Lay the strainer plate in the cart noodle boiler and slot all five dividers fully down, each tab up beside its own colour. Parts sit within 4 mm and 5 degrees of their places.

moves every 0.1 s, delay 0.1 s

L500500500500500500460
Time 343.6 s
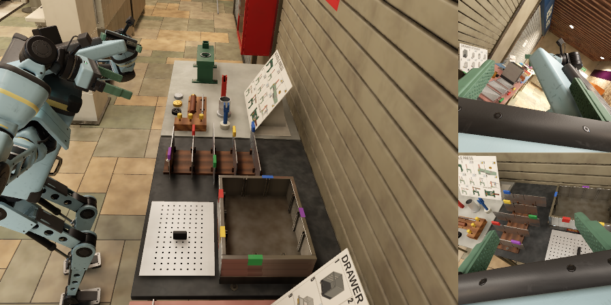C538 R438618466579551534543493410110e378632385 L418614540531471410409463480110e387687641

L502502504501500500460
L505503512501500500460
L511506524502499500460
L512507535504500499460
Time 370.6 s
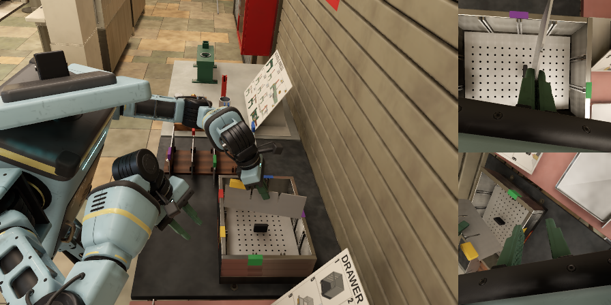C538 R490666386553585502443537426033e449635310 L541682428547588495491500400003e484656498

L503502471500489500500
L502507482500492500500
L501510491
L500507497500499500500
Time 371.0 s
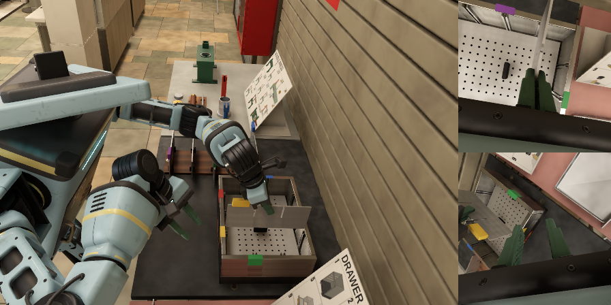C538 R490666386553585502443537426033e449635310 L543684419547588501503500400003e483655486

hold
hold
L502499500499500502500
L504500500499500504500
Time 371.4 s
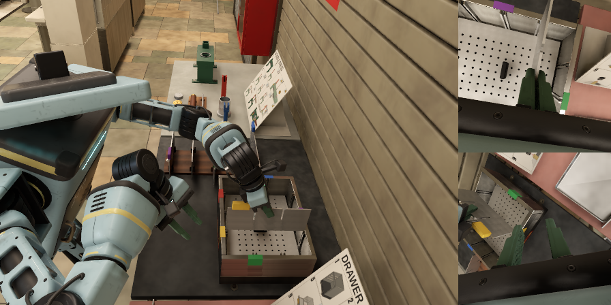C538 R490666386553585502443537426033e449635310 L543685419546589501503499400003e483655485

L503502500500500503500
L501505500
L499506500
L500506500
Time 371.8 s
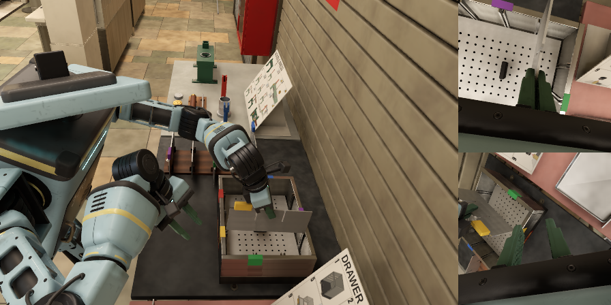C538 R490666386553585502443537426033e449635310 L544687419544590501503500400003e483655484

L501505500
L501504500
L500503500500500499500
L499504500500500498500
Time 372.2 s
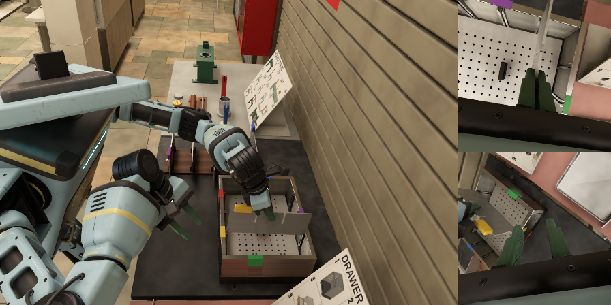C538 R490666386553585502443537426033e449635310 L544689419545589501503500400003e483656485

L498506500500500497500
L498507500
L499509500500500499500
L499510500
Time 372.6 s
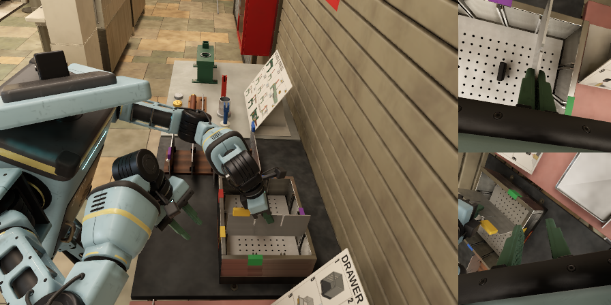C538 R490666386553585502443537426033e449635310 L543692419547588501503500400003e483659486

L499512500
L500512500
L500513500
L500514500
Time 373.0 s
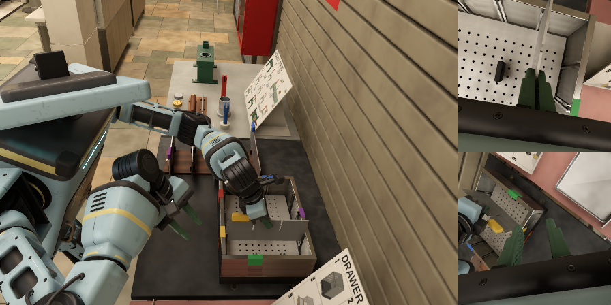C538 R490666386553585502443537426033e449635310 L543698419548588501503500400003e482662486

L499515500
L499513500
L500511500
L500509500
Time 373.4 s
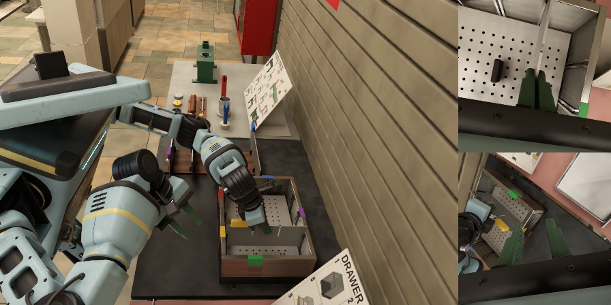C538 R490666386553585502443537426033e449635310 L543704419547588501503499400003e482665486

L500506500
L500503500
hold
L499501500
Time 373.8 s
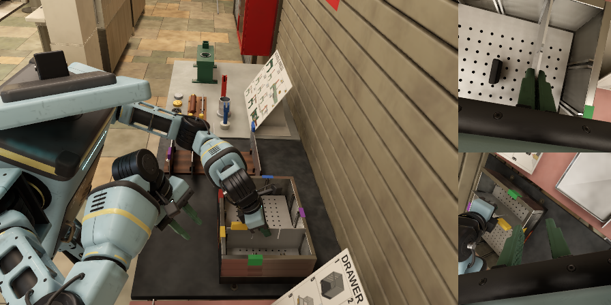C538 R490666386553585502443537426033e449635310 L543706419548588501503500400003e482666486

hold
hold
L500499500500500500500
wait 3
L500500500500500500514
hold
hold
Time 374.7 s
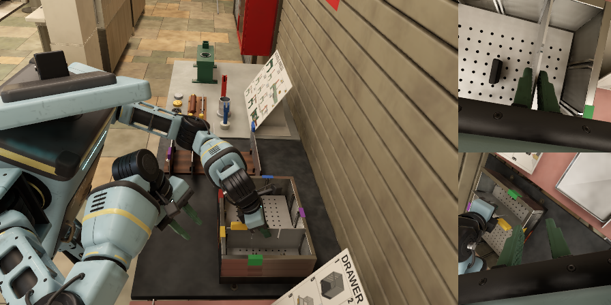C538 R490666386553585502443537426033e449635310 L543706419548588501503500400017e482666487

hold
L500500500500500500516
L500492500
L500482500
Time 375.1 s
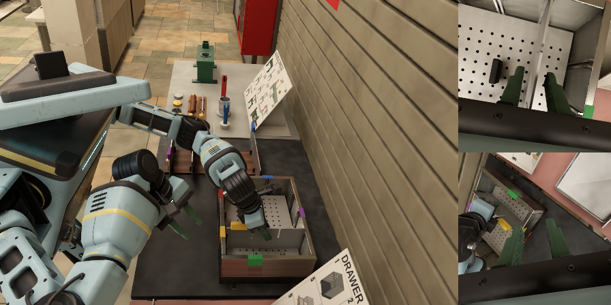C538 R490666386553585502443537426033e449635310 L543705419548588501503500400033e482665487

L500468501
L500458502500501500500
L501461514500506500500
L502474530500513500500
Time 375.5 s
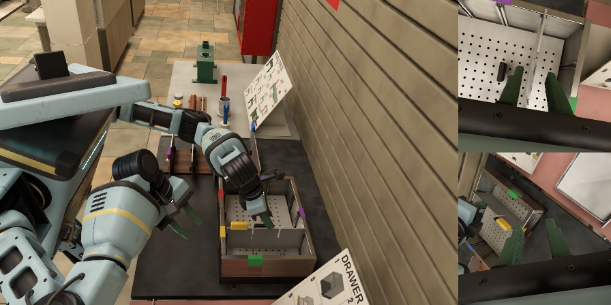C538 R490666386553585502443538427033e449635310 L543689421548588499499500400033e483658490

R500500501500501500500 L503488541500517500500
L503495544500518500500
L502500543500519500500
L501501543500519500500
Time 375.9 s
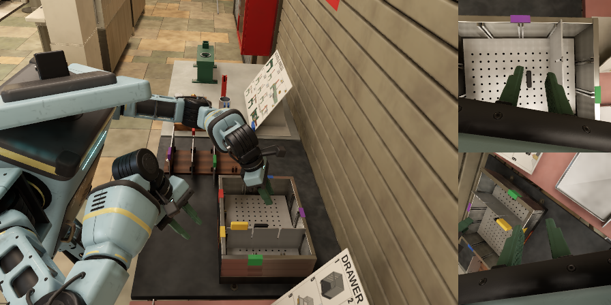C538 R490666386553585502443538427033e450635310 L544686439547587486472500404033e482659512

L501500543500519500500
L501500544500519500500
L501501545500519501500
L501500544500519501500
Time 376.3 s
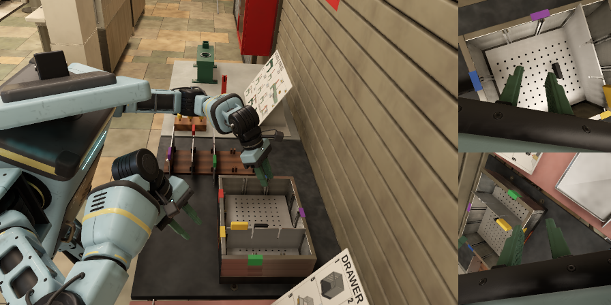C538 R490666386553585502443538427033e450635310 L544686459541587474446500416033e475660531

L501500543500519500500
L501500543500519500500
L501500544500519500500
L500501544501519500500
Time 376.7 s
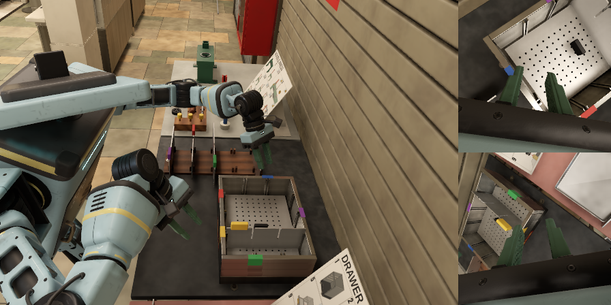C538 R490666386553585502443538427033e450635310 L544686478532587463425500434033e468660544

L500501544501519500500
L500500544500519500500
L500501544500520500500
L500503544500520500500
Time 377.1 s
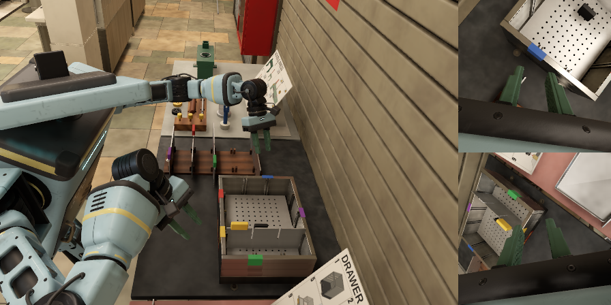C538 R490666386553585502443538427033e450635310 L544686497520587456409500459033e463659550

L500508544500519500500
L500514542500518499500
L500516537500516499500
L500516530500513500500
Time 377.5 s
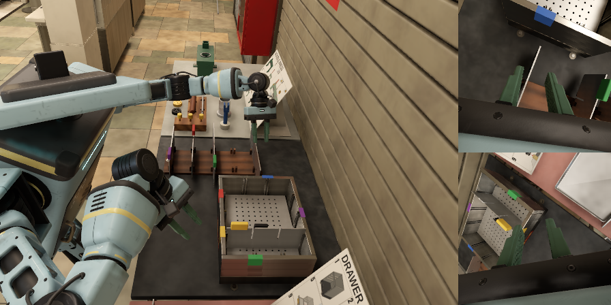C538 R490666386553585502443538427033e450635310 L543691516508587451401501484033e463659550

L500513522501510500500
L500510516501507500500
L500506510
L500503504500501500500
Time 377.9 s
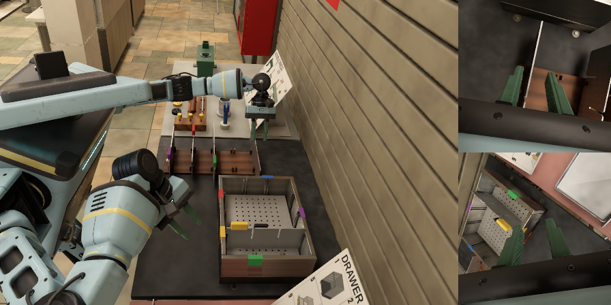C538 R490666386553585502443538427033e450635310 L543696523503587451400501495033e465658549

hold
L500500499
hold
L500507502
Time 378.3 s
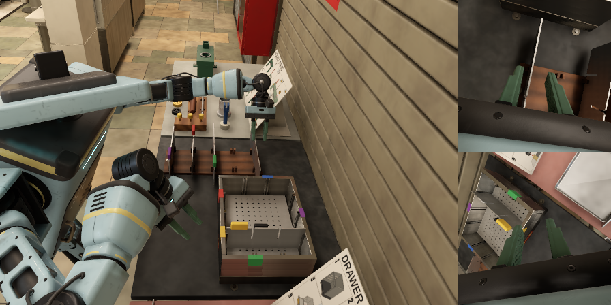C538 R490666386553585502443538427033e450635310 L543696523503587451400501495033e465658549

L501516505501500500500
L501526506
L501533505
L500534505
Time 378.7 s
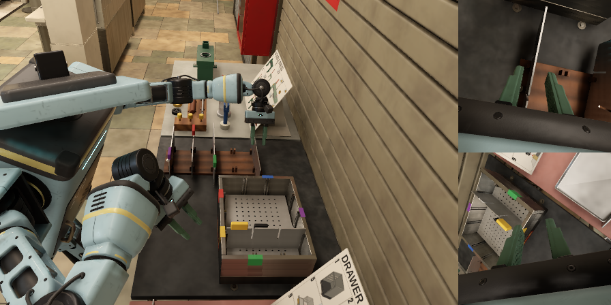C538 R490666386553585502443538427033e450635310 L543706526503588452400501496033e465662548

L500527503
R500500500 L500519501
L500513500
L500507500
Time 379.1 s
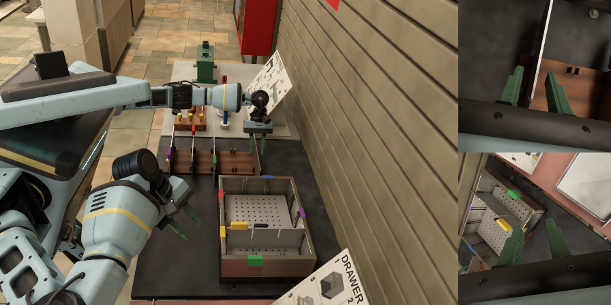C538 R490666386553585502443538427033e450635310 L543716527503588452400501495033e465666546

hold
hold
L500500500500500500467
hold
hold
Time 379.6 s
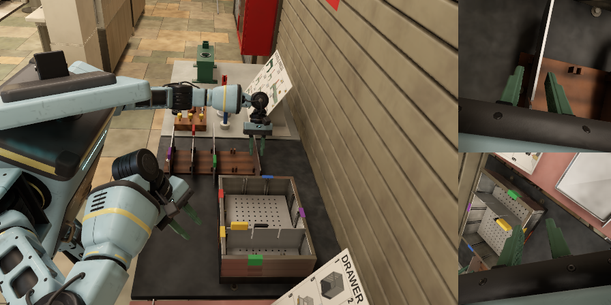C538 R490666386553585502443538427033e450635310 L543716527503588452400501495017e465666546

hold
hold
hold
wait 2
L500490500
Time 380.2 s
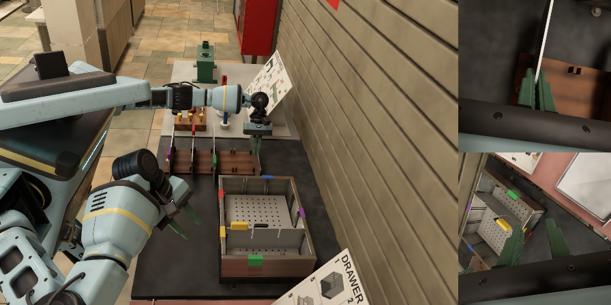C538 R490666386553585502443538427033e450635310 L543716527503588452400501495003e465666546

L500478500
L501465500
L500456500
L500450500
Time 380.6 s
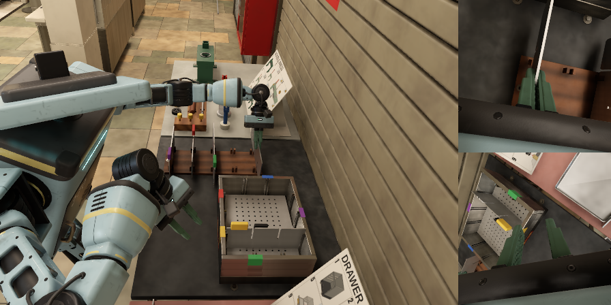C538 R490666386553585502443538427033e450635310 L544703526503587452400501495003e465661548

L499449500
L500449496
L501451489
L502461475
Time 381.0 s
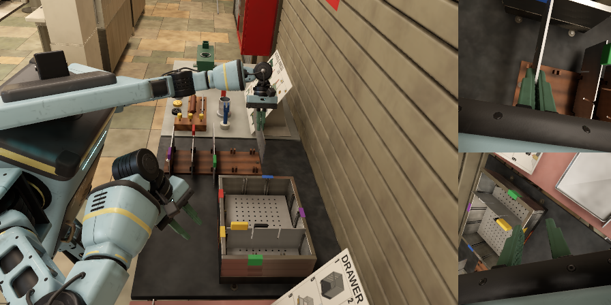C538 R490666386553585502443538427033e450635310 L544681524503587452400501495003e467651547

L502472462
L502486454
L503495450
L503500449
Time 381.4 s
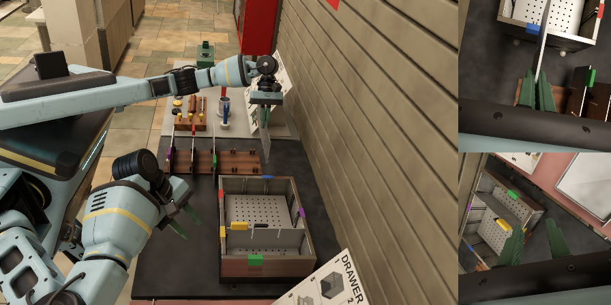C538 R490666386553585502443537427033e450635310 L545673505503588452400501495003e471650542

L503500449
L503500448
L503500449
L503500449
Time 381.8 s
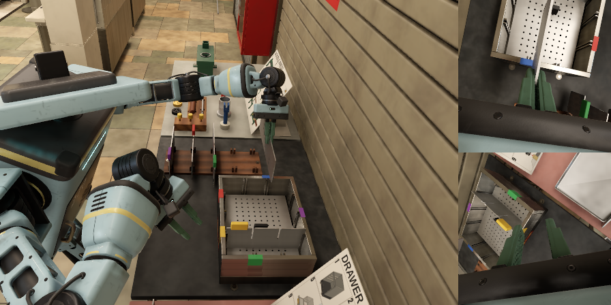C538 R490666386553585502443537427033e450635310 L547674482502587452400500496003e476651533

L503499450
L503499449
L503500448
L503501449
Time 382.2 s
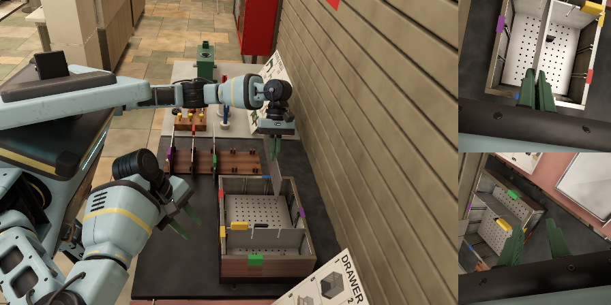C538 R490666386553585502443537427033e450635310 L549674460502587452400500496003e481650519

L503500449
L502499450
L502500454
L502505463
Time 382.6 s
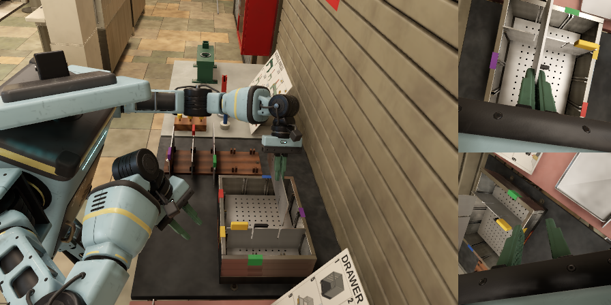C538 R490666386553585502443537427033e450635310 L550674438502587452400500496003e484647502

L502511473
L501514486
L500514495
L500508500
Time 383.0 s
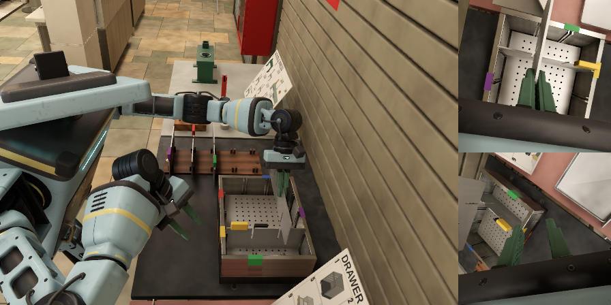C538 R490666386553585502443538427033e450635310 L551680430503587452400501496003e485649496

hold
hold
hold
L500505501502501500500
L501511501503501500500
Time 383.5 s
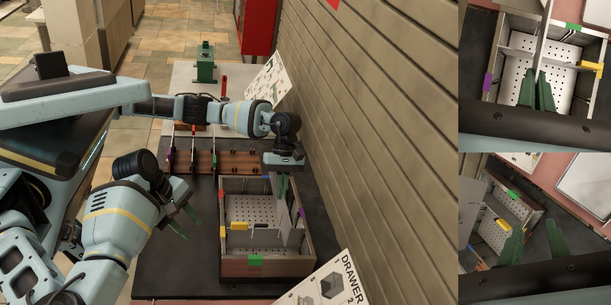C538 R490666386553585502443538427033e450635310 L551681430503588452400501496003e485649496

L500512500503500500500
L500509499503500500500
L500507499
L500507500
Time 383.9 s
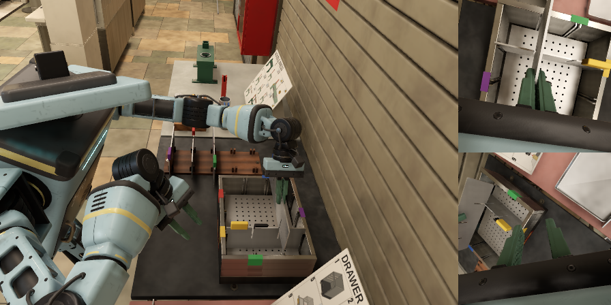C538 R490666386553585502443538427033e450635310 L551686430502589455400501497003e484651494

L500507501
L500505500
L499504499
L499503498
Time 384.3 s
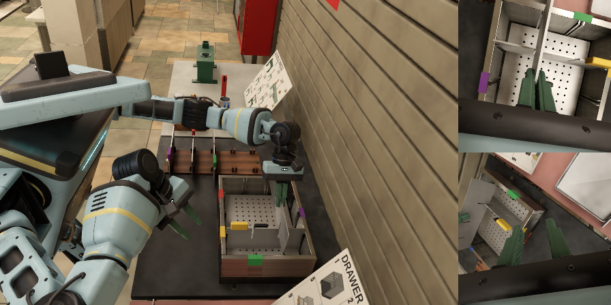C538 R490666386553585502443538427033e450635310 L551689430502589455400501496003e484652494

L500503500499500500500
L500504501
L500505502498500500500
L500506501
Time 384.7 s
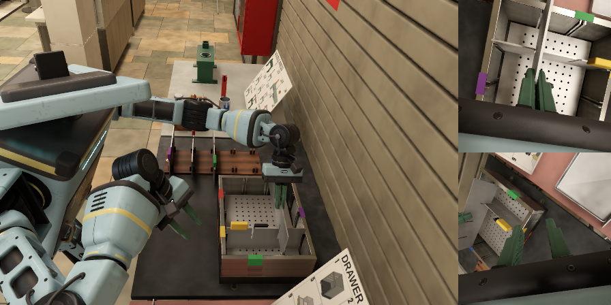C538 R490666386553585502443538427033e450635310 L551691430502589454400501496003e484654495

L500508501499500500500
L500510501
L500512501
L500512501
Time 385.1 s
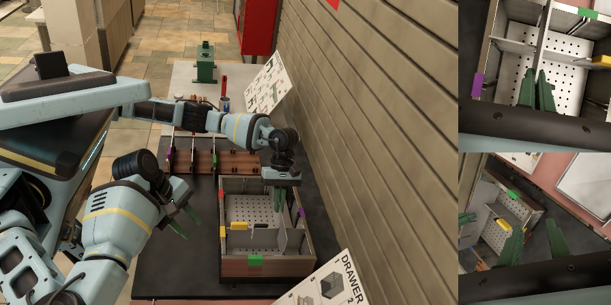C538 R490666386553585502443538427033e450635310 L551695430502588452400501496003e484657496

L500513501
L500514500
L500514500
L500514500
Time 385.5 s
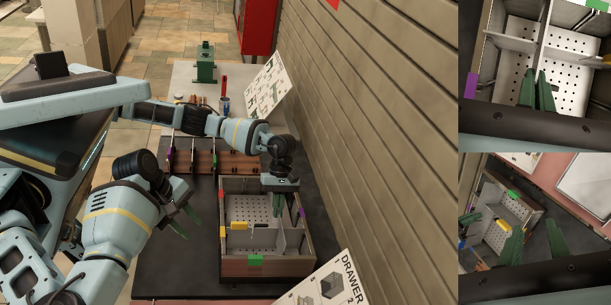C538 R490666386553585502443538427033e450635310 L551702430503588453400501496003e483660496

L500512500
L500509500
L500505500
L499503500
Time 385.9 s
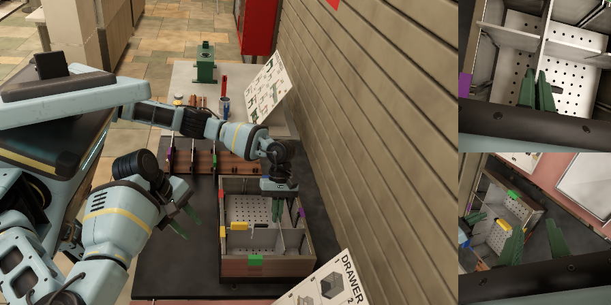C538 R490666386553585502443538427033e450635310 L551706430503588453400501496003e483662496

hold
hold
hold
hold
L500501500501500500514
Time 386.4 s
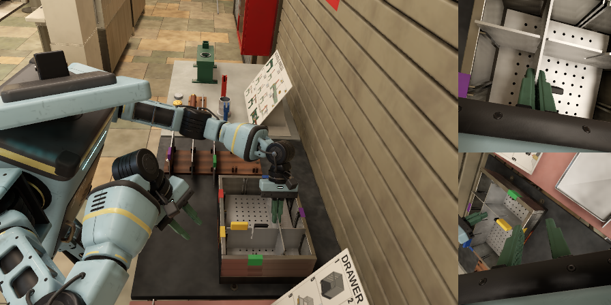C538 R490666386553585502443538427033e450635310 L551706430503588452400501496003e483662496

hold
hold
hold
L500498500500500500516
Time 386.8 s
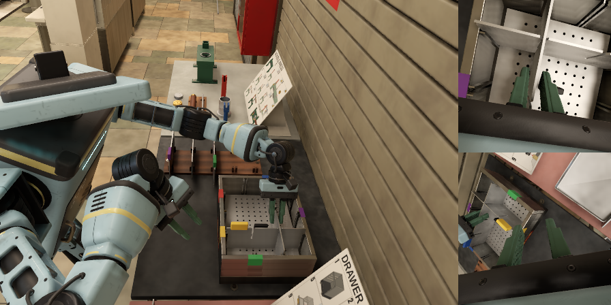C538 R490666386553585502443538427033e450635310 L551707430503588453400501496017e483662496

L500490500
L500479500
L500466500
L498458503
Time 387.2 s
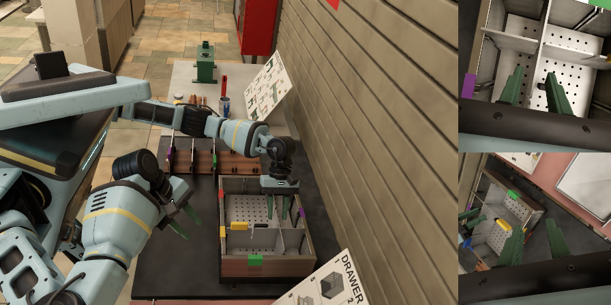C538 R490666386553585502443538427033e450635310 L551698430503588452400501496033e484658496

L490462515
L481473528
L475487538
L471495542
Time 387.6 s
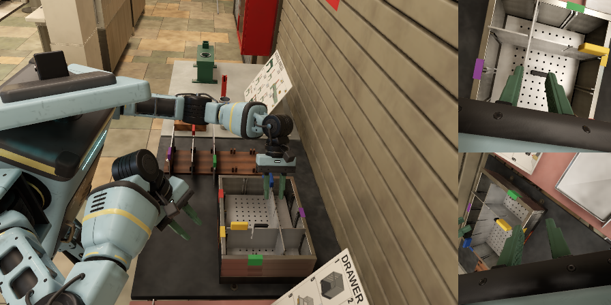C538 R490666386553585502443538427033e450635310 L544686441503588452400501496033e482656513

L469500544
L469500543501500501500
L469501543
L469501543
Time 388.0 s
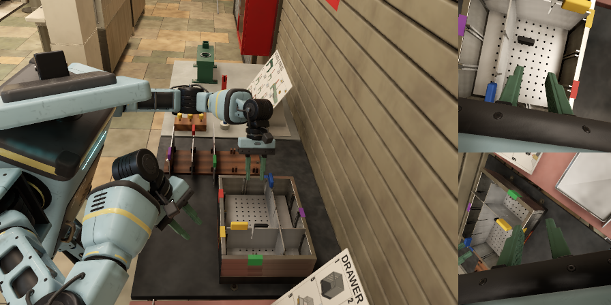C538 R490666386553585502443538427033e450635310 L530685459503588453400501495033e474660535

L469501544
L469500544
L469500543
L469501543501501501500
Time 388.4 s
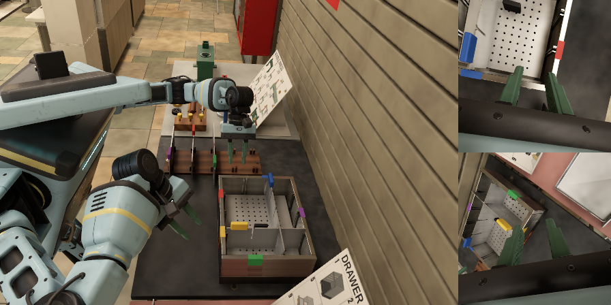C538 R490666386553585502443538427033e450635310 L516685478503588453400501495033e460661553

L469500544
L469500543
L470500543
L470500543501500501500
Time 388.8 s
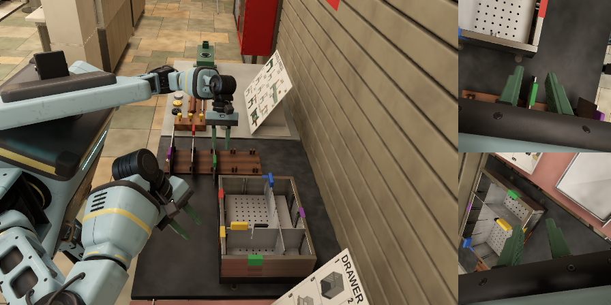C538 R490666386553585502443538427033e450635310 L502685497502589454400501496033e442658568

L470502543
L470506542
L471510540
L473514538
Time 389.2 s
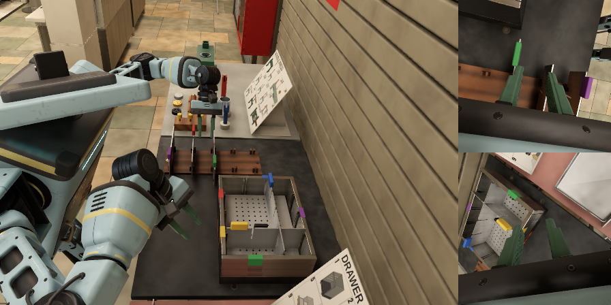C538 R490666386553585502443538427033e450635310 L489688515502589454400500496033e420649577

L478515531
L483515524
L488512518
L491508513
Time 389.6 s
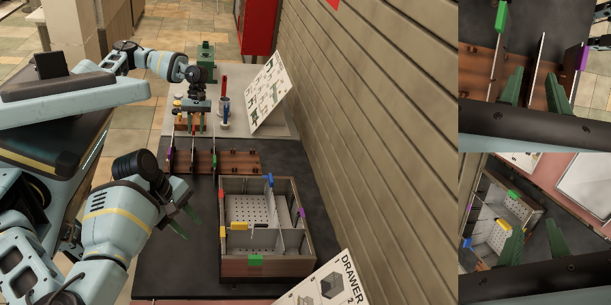C538 R490666386553585502443538427033e450635310 L481694526502589454400500496033e407640579

L496504507
L498502502501500501500
hold
hold
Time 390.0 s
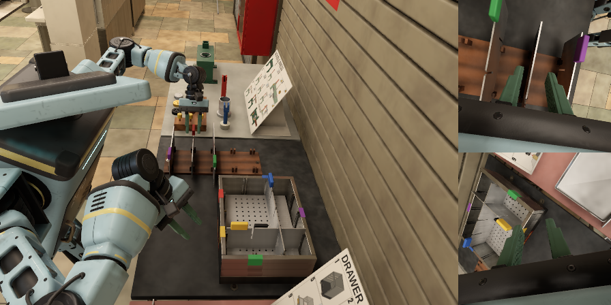C538 R490666386553585502443538427033e450635310 L479695528502589455400500496033e406639579

L500509501499500500497
L500519504499500500497
L501530505
L501536505
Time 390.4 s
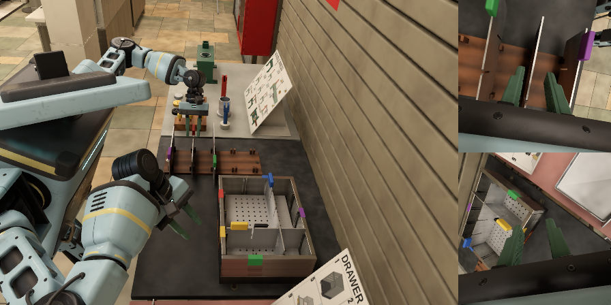C538 R490666386553585502443538427033e450635310 L479703530501589454400499496030e407640579

L500534503
L500527502
L500519501
L500512500
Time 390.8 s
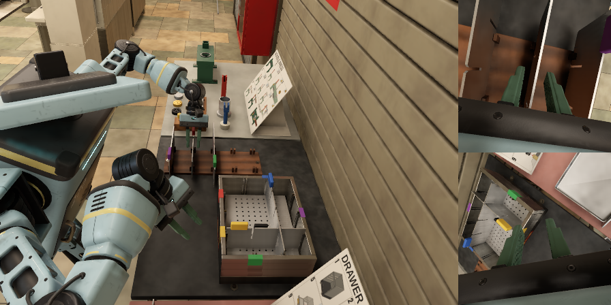C538 R490666386553585502443538427033e450635310 L480715531501589454400499496030e409643579

L499506500
hold
L500500500
L500500500500500500470
hold
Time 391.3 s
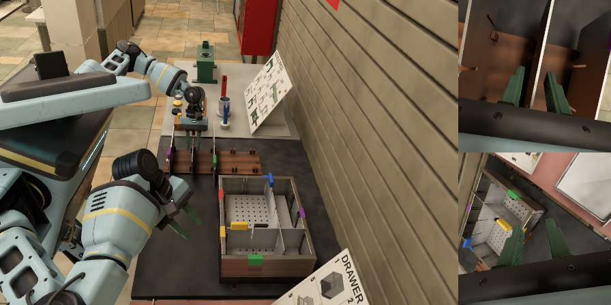C538 R490666386553585502443538427033e450635310 L479717531501589454400499496030e409643579

hold
hold
hold
hold
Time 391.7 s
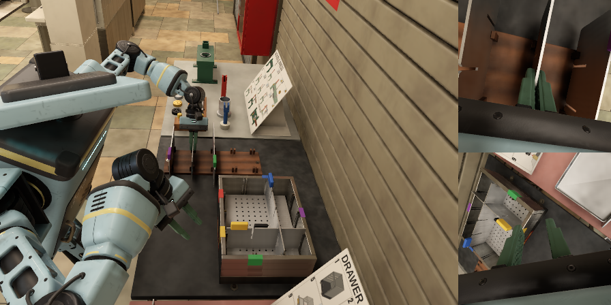C538 R490666386553585502443538427033e450635310 L479717531502589454400499496003e409643579

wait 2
L500489500
L500477500
L500464500
L500454500
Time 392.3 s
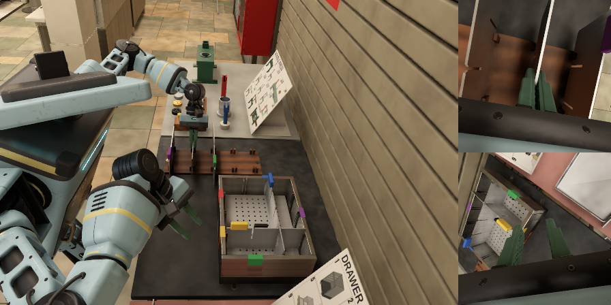C538 R490666386553585502443538427033e450635310 L479711531501589454400499496003e407640579

L501447501
L501446499e493497501
L503447496500497500500e500502500
L508449490500494500500
